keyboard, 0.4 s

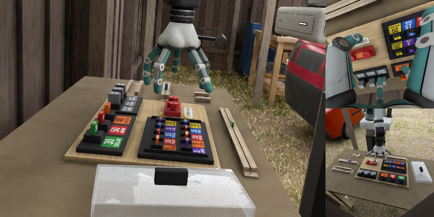R 48 187 931, 0 100 1, -95 1 -31, 129, tips 0 -73 147, 113 -37 129, 43 58 147, -43 58 147, -113 -37 129. Base. Camera 1153, 2 26 96, 100 -8 0

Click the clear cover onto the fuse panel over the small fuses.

> a3 s61 e16 x27 thumb 0 9 0 middle -8 -10 0 ring 8 -10 0
